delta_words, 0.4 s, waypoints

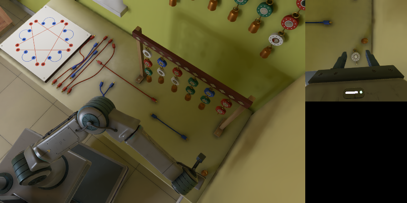R 156 1018 71, 27 95 18, 83 -14 -54, 58. Base. Camera 1131, -1 93 36, 100 1 0

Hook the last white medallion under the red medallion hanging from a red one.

R left 10 down 63 near 31 tipnear 10 ccw 2 tipleft 16 B500500500
